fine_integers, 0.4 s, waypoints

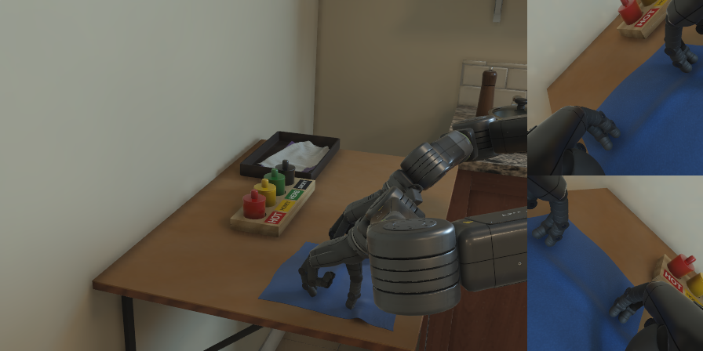R 447 -61 916, 3 1 -100, 98 19 3, 61, tips 15 8 124, 24 84 126, 6 84 125, -10 40 66, -21 39 60. L 450 109 916, 4 -1 -100, -98 21 -4, 60, tips 14 -10 125, 24 -89 126, 6 -80 125, -10 -40 66, -21 -39 59. Base. Camera 180 1085 1531, 36 -86 -36, -92 -39 1
44654,-6127,91587,19878,24053,432,6145,1451,770,12438,2352,8389,12560,627,8441,12523,-971,4022,6621,-2090,3899,5957,45049,10910,91602,-19619,24264,-488,6012,1427,-951,12455,2401,-8929,12585,640,-7998,12503,-973,-4017,6561,-2146,-3911,5914,0,0,0

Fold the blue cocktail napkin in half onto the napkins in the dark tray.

44859,-6163,91390,19863,24018,481,4757,1553,2064,12334,2351,7867,12460,626,7817,12424,-971,4022,6321,-2090,3899,5757,45371,11035,91421,-19616,24230,-538,5183,1539,-1427,12430,2413,-7940,12581,585,-7991,12519,-970,-4017,6630,-2104,-3913,6004,5,-20,-2
